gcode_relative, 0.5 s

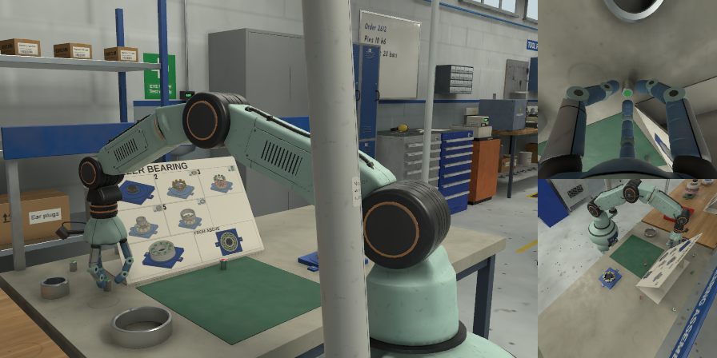R 634 171 910, 0 0 -100, 53 -85 0, 28, tips 0 -22 146, 18 11 146, -20 12 146. Base. Camera -395 631 1327, 72 -68 -17, -69 -73 1

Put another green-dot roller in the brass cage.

G91 G1 X-0.4 Y0.3 Z-1.2 A0.0 B0.1 C0.0 S11.2
M100 (thumb) 0.0 7.7 0.0
M100 (index) -5.6 -3.1 0.0
M100 (middle) 6.5 -4.1 0.1
